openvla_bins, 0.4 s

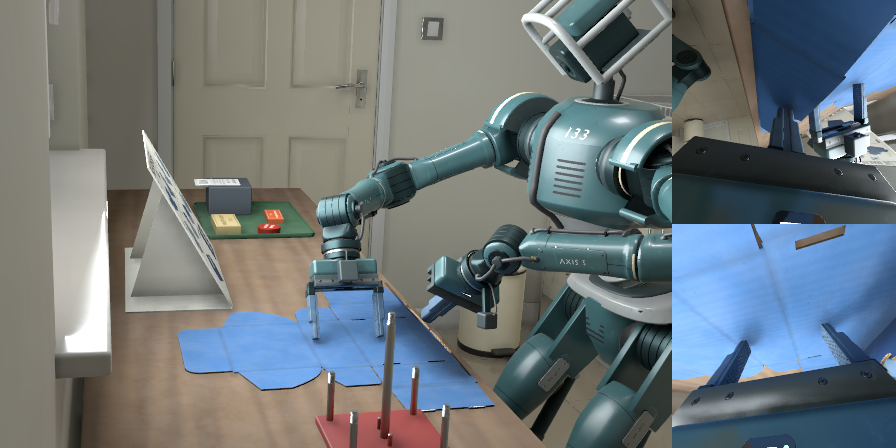R 20 181 1563, 7 96 -26, 97 -1 23, 100. L 156 151 1552, -50 54 68, -86 -40 -32, 0. Base. Camera 1376, 4 -97 -25

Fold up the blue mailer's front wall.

128 128 128 128 128 128 232 148 125 124 138 133 117 0 128 128 128
